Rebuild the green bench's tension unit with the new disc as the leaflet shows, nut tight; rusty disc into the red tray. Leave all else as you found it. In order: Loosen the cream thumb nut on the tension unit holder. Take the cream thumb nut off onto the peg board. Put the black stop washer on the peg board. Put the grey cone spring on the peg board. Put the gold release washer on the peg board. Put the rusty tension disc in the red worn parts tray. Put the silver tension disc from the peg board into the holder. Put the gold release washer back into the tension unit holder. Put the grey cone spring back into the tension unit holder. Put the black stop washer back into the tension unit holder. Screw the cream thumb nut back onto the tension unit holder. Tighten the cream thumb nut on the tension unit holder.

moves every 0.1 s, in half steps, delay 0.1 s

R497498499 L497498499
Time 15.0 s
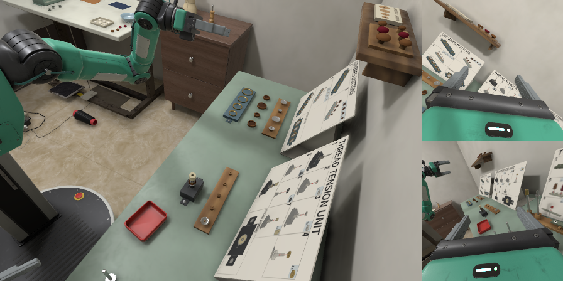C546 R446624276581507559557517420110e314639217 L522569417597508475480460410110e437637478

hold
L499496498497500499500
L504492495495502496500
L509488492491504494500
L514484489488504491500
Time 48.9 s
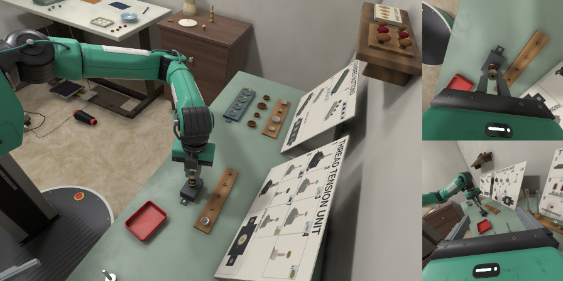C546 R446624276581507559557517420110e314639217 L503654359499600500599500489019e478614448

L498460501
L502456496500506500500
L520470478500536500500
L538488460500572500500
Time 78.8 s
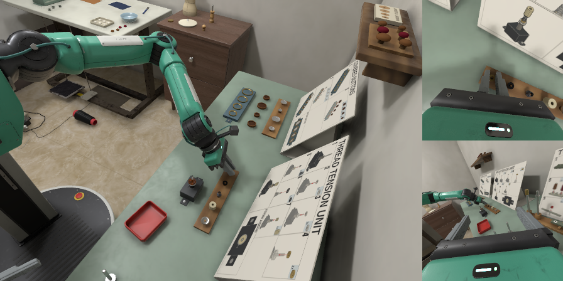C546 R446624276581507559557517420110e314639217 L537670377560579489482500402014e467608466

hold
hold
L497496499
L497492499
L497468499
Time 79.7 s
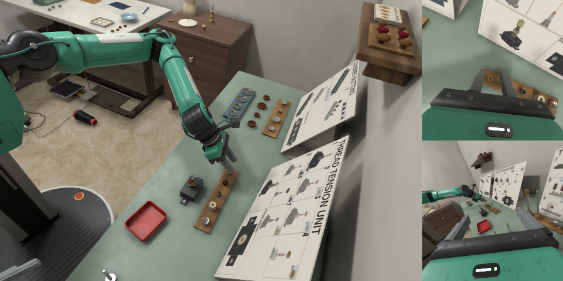C546 R446624276581507559557517420110e314639217 L536659376560579488480500402038e466604468

L425442459500532500500
L407470449500536500500
L401490444500536500500
L399506443498534501500
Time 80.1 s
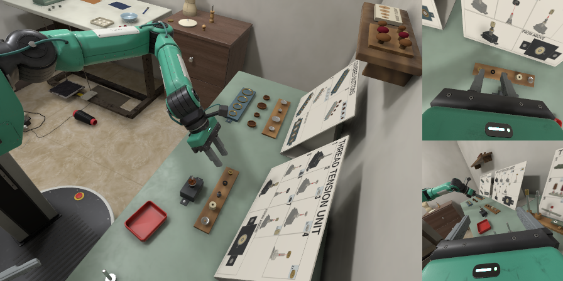C546 R446624276581507559557517420110e314639217 L523646369556579475459501409038e464599471

L407518449498528501500
L439532467500518500500
L474542485500510500500
L491532496
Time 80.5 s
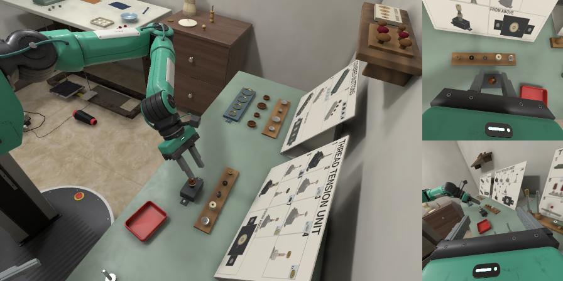C546 R446624276581507559557517420110e314639217 L505650358550579464442500419038e465602470

L496512500
hold
L498498501
L500500500
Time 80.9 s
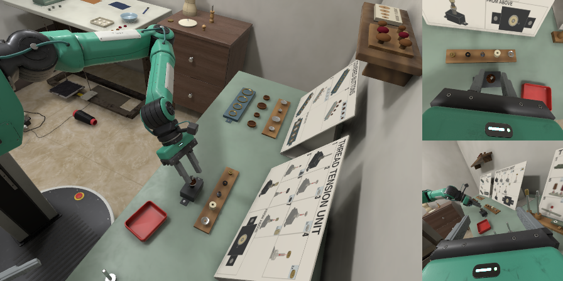C546 R446624276581507559557517420110e314639217 L504654358549579463440500420038e465603470

L500512500
L497524499
L497526499
L497520499
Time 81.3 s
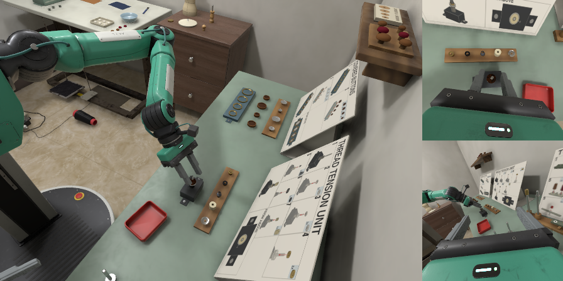C546 R446624276581507559557517420110e314639217 L504657358549579463440500420038e465604470

L498514501
L498506501
hold
hold
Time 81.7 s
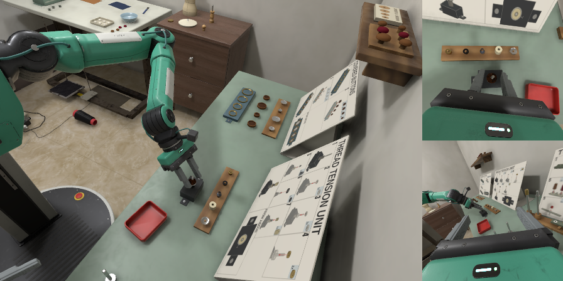C546 R446624276581507559557517420110e314639217 L504661358549579463440500420038e465605470

L498498501500500500462
hold
hold
hold
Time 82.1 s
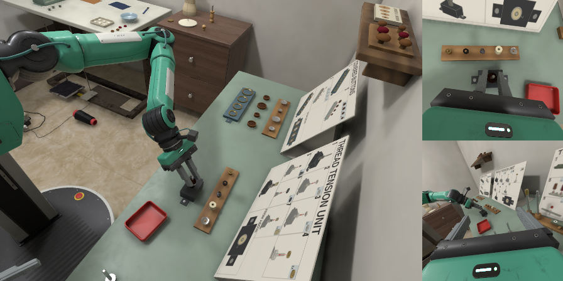C546 R446624276581507559557517420110e314639217 L504661358549579463440500420023e465605470

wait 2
L498492501
L498484501
L498480501
L498480501
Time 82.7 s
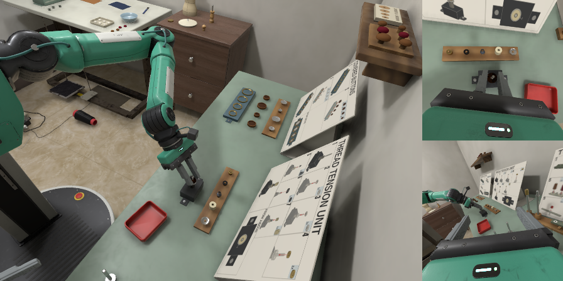C546 R446624276581507559557517420110e314639217 L504659358549579463440500420023e465604470

L497486499
hold
hold
hold
L498506501
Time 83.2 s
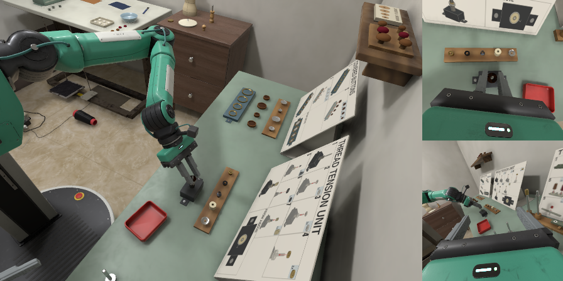C546 R446624276581507559557517420110e314639217 L504657358549579463440500420023e465604470

L497514499e504500495
L497516499
L498512501
L498508501
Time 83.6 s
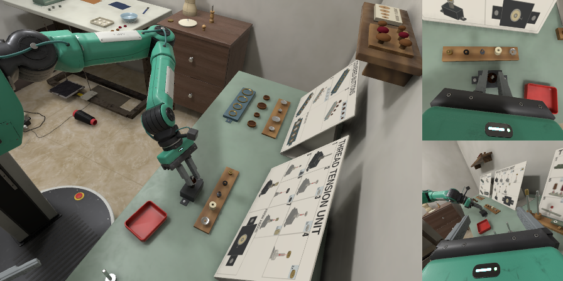C546 R446624276581507559557517420110e314639217 L504660358549579463440500420023e465603470

hold
hold
hold
L497496499500500500510
L497498499500500500508
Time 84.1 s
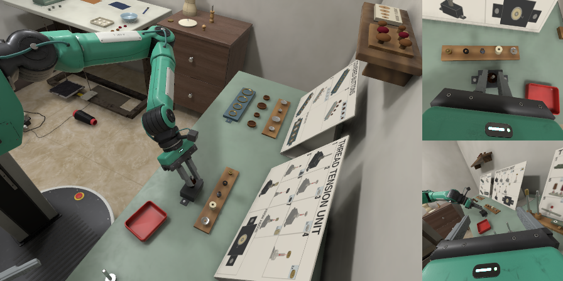C546 R446624276581507559557517420110e314639217 L504661358549579463440500420029e465604470

hold
L498498501
hold
L498498501
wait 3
L498498501499500498469
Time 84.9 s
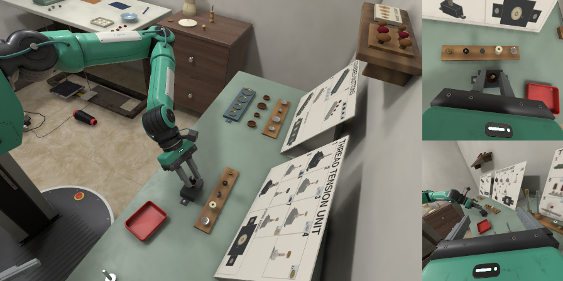C546 R446624276581507559557517420110e314639217 L504661358549579463440500420031e465604470

hold
L498498501500500500500
hold
hold
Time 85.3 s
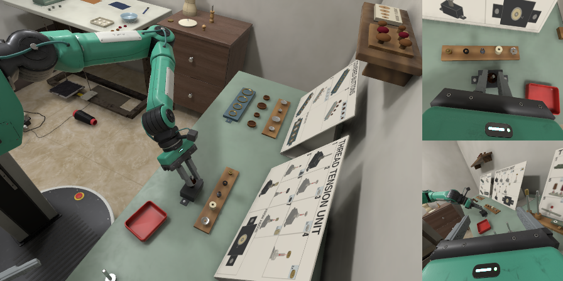C546 R446624276581507559557517420110e314639217 L504661358549579463440500420023e465604470

hold
L497492499
L497484499
L497480499
L498480501
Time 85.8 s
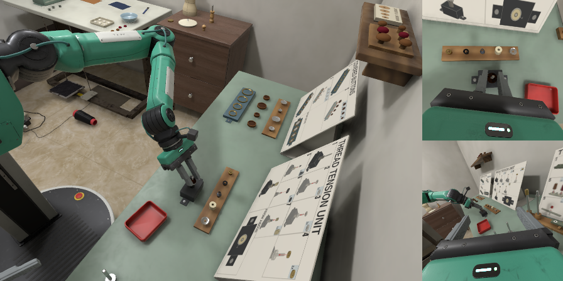C546 R446624276581507559557517420110e314639217 L504660358549579463440500420023e465603470

L498486501
hold
hold
hold
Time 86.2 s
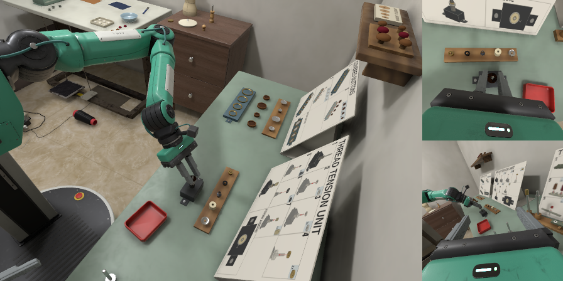C546 R446624276581507559557517420110e314639217 L504657358549579463440500420023e465603470

L497506499
L497514499
L497516499
L497512499
L497506499
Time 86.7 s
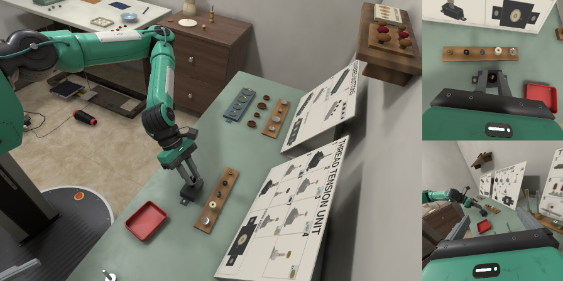C546 R446624276581507559557517420110e314639217 L504660358549579463440500420023e465604470

hold
hold
hold
L498498501500500500510
L498498501500500500508
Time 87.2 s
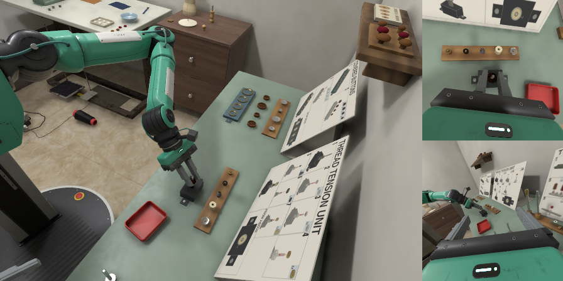C546 R446624276581507559557517420110e314639217 L504661358549579463440500420023e465604470

hold
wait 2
L500498500
L501498502
hold
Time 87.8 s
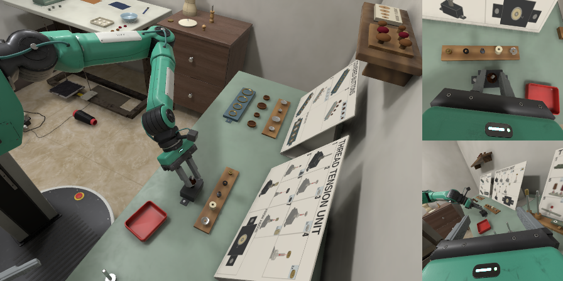C546 R446624276581507559557517420110e314639217 L504661358549579463440500420031e465604470

hold
hold
L497498499500500500469
hold
hold
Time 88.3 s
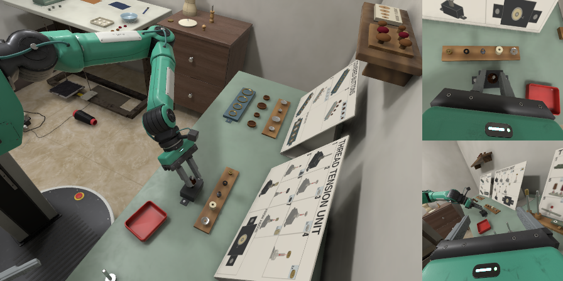C546 R446624276581507559557517420110e314639217 L504661358549579463440500420023e465604470

hold
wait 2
L498492501
L497484499
L497480499
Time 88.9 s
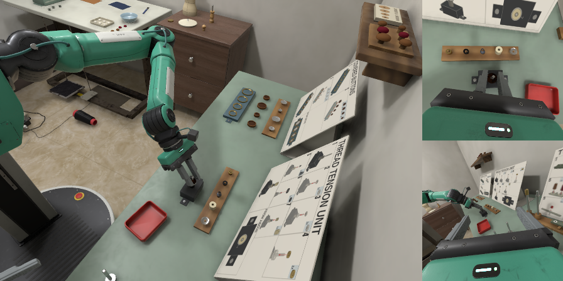C546 R446624276581507559557517420110e314639217 L505660358549579463440500420023e465604470

L497480499
hold
L498494501
hold
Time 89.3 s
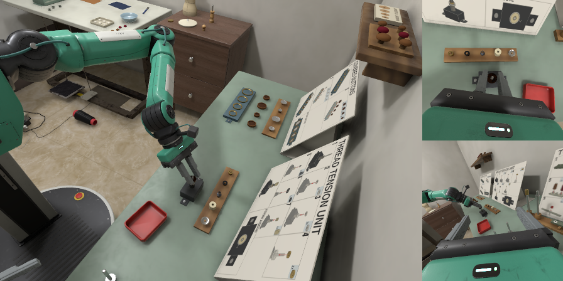C546 R446624276581507559557517420110e314639217 L505657358549579463440500420023e465603470

hold
L497506499
L497514499
L497516499
L498512501
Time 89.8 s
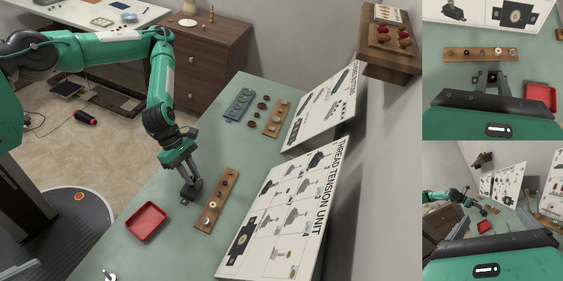C546 R446624276581507559557517420110e314639217 L504659358549579463440500420023e465603470

L498506501
hold
hold
hold
L497498499500500500510
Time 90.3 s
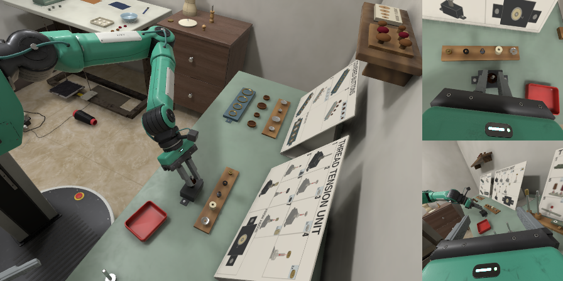C546 R446624276581507559557517420110e314639217 L504661358549579463440500420023e465604470

L497498499500500500507
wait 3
L498498501
L498500501
hold
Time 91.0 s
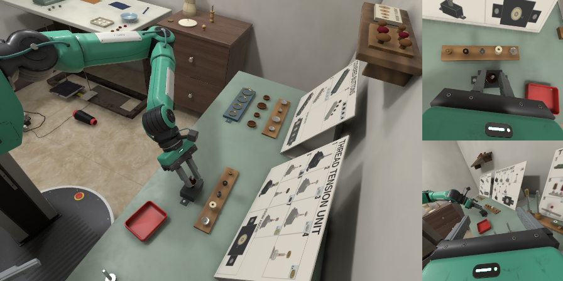C546 R446624276581507559557517420110e314639217 L504661358549579463440500420030e465604469

hold
hold
L498496501500500500497
L498496501500500500496
hold
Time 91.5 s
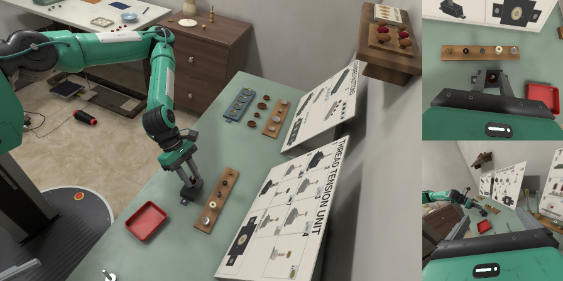C546 R446624276581507559557517420110e314639217 L504661358549579464440500420027e465604470

L497498499499500498497
hold
hold
hold
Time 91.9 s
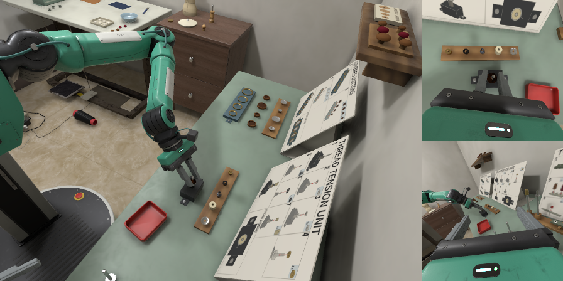C546 R446624276581507559557517420110e314639217 L504661358549579463440500420024e465604470

hold
L498492501
L500484500
L499480498
L497480499
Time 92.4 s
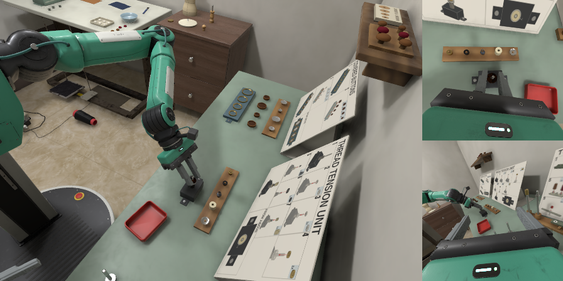C546 R446624276581507559557517420110e314639217 L505659358549579463440500420024e465604470

L498486501
hold
hold
hold
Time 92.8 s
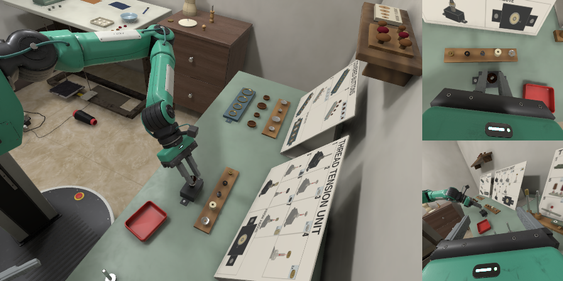C546 R446624276581507559557517420110e314639217 L505657358549579463440500420024e465603470

L497478499500500500496
L497458499
L498440501
L493436497
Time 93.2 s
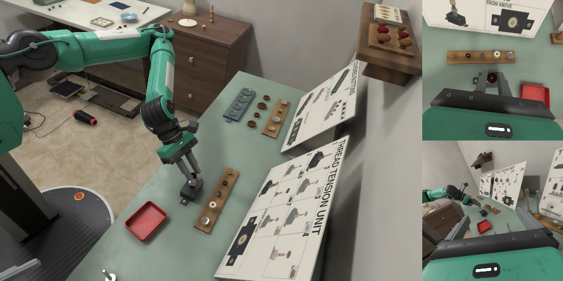C546 R446624276581507559557517420110e314639217 L504652358549579463440500420023e465602470

L473448479500506500500
L450472458499514498500
L434496442499520498506
L428512437499524498500e527538457
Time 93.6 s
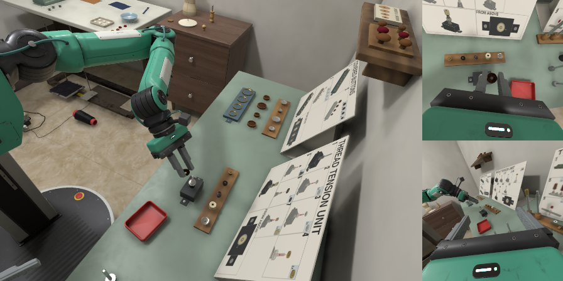C546 R446624276581507559557517420110e314639217 L498643352547578460435500424023e467602468

L424520434499528498500e527538453
L424522434498530497500
L425528436496530498500
L428538441497528499500
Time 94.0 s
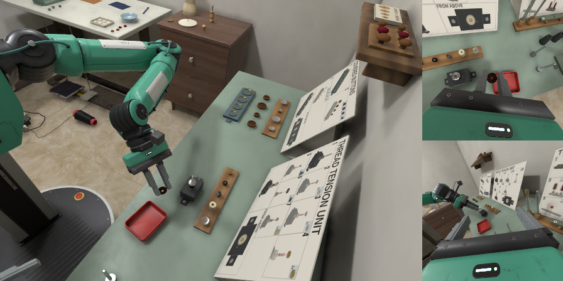C546 R446624276581507559557517420110e314639217 L482648338539577450421500438023e472610459

L446556456497524499500
L464570468497520499500
L480568487500512500500
L492552498500506500500e494514501
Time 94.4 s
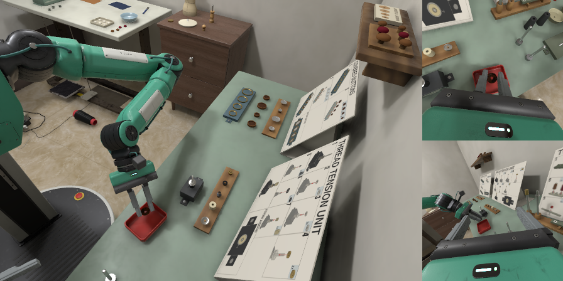C546 R446624276581507559557517420110e314639217 L472660329531576443412500452023e473621452

L498528501
L498508501
hold
L498498501
hold
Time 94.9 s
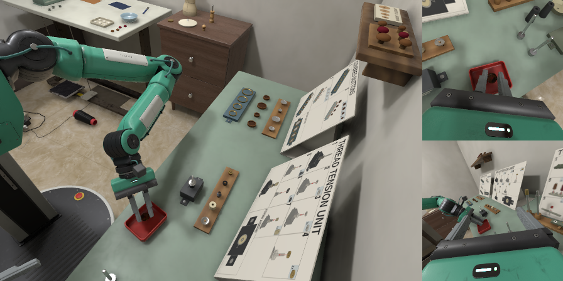C546 R446624276581507559557517420110e314639217 L472666329530577443412500453023e472623452

hold
hold
L500498500
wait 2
L498498501
hold
L499500503
L499504503
L499506503
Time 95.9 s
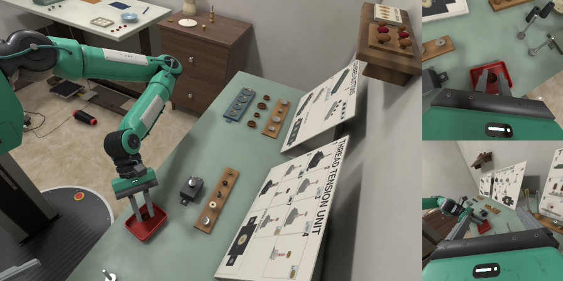C546 R446624276581507559557517420110e314639217 L472666329530576443412500453023e472622452

L498508501
L498508501
L498508501
L498508501
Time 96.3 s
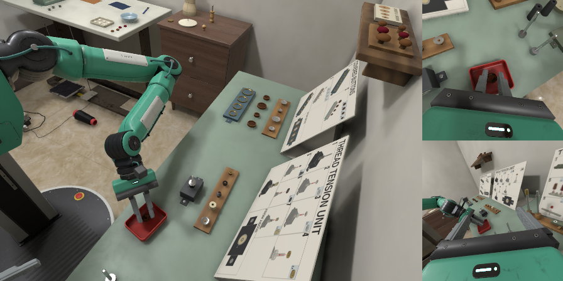C546 R446624276581507559557517420110e314639217 L472668330530577443412500453023e472623453

L498508501
L500508500
L500508500
L497510499
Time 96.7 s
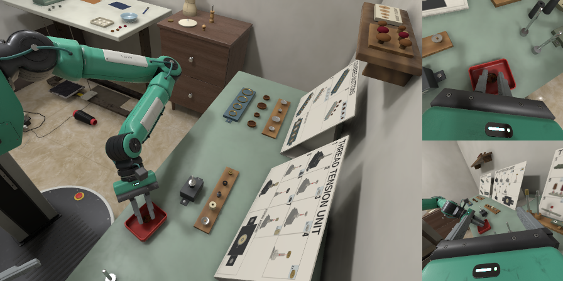C546 R446624276581507559557517420110e314639217 L472670330530577443412500453023e471624453

L496510500
L498508501
L498508501
L498508501
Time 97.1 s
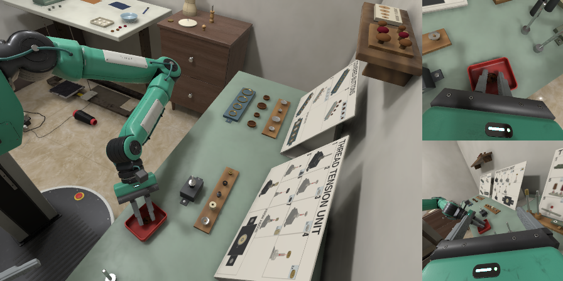C546 R446624276581507559557517420110e314639217 L472672330530576443412500453023e471625453

L498508501
L498508501
L498498501
hold
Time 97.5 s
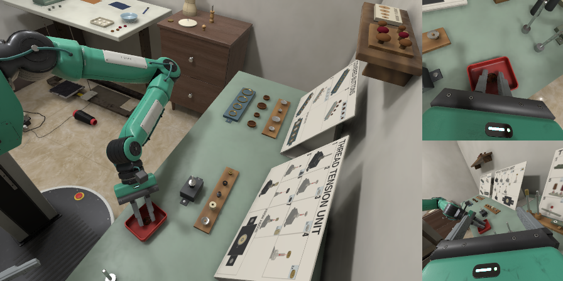C546 R446624276581507559557517420110e314639217 L472673330530576443412500453023e470625453

hold
hold
hold
hold
L500498500500500500511
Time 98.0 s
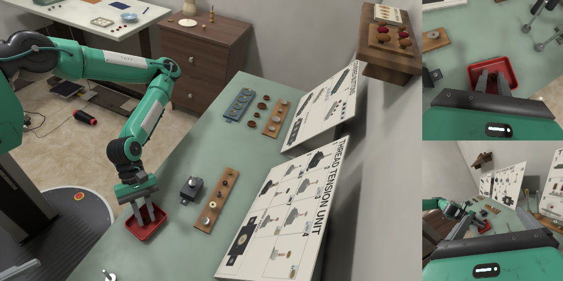C546 R446624276581507559557517420110e314639217 L472673330530577443412500453023e471625453

hold
hold
hold
L498488501
L498464501
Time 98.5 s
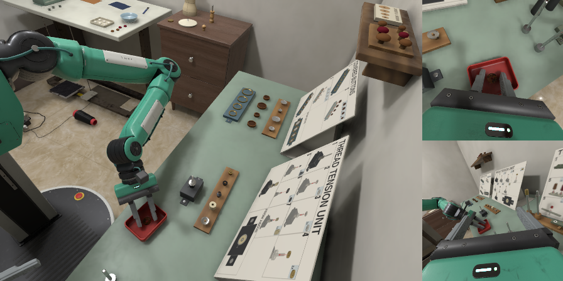C546 R446624276581507559557517420110e314639217 L472672330530577443412500453034e471625453

L498436501499496498500
L498412501500488500500
L506402501500478500500
L527408502503468501500e530484460
